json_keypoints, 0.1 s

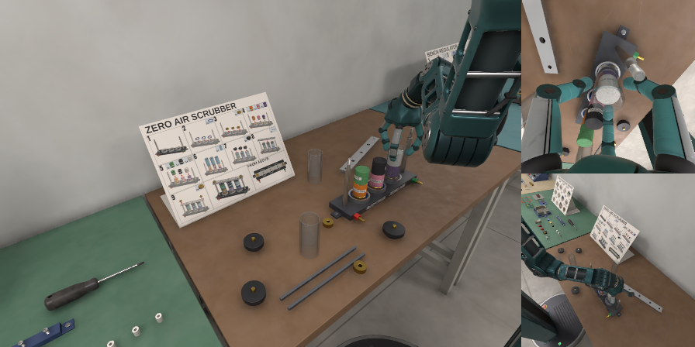R 344 -287 919, 0 0 -100, -99 15 0, 53, tips 0 -36 153, 30 17 153, -30 17 153. Base. Camera -55 435 1336, 72 -44 -53, -56 -83 -8
{"arm": {"points": [344.0, -286.1, 1039.3, 380.2, -291.9, 919.3, 307.6, -281.1, 919.4], "thumb": [0.0, -35.7, 152.5], "index": [29.9, 17.2, 152.7], "middle": [-30.2, 17.4, 152.8]}, "base": [0.0, 0.0, 0.000]}

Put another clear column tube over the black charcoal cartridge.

{"arm": {"points": [344.0, -286.1, 1039.3, 382.2, -292.2, 919.3, 305.6, -280.8, 919.3], "thumb": [0.0, -37.2, 152.4], "index": [32.0, 18.6, 152.7], "middle": [-32.7, 18.7, 152.8]}, "base": [0.1, 0.0, 0.000]}
